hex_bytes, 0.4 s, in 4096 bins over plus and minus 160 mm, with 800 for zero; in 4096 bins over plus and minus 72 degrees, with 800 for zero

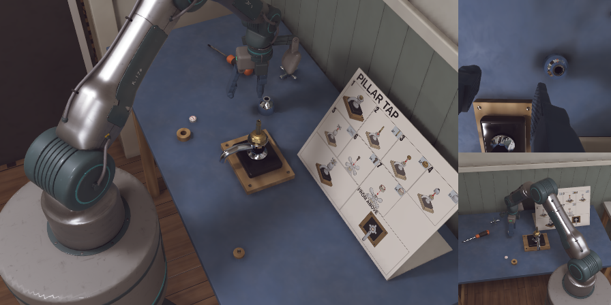R 70 1073 1121, -1 100 0, 99 1 13, 67. Base. Camera 2000, -1 77 64, 100 1 0

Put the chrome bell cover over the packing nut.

7FC8017FE80080080040DA38AD9774
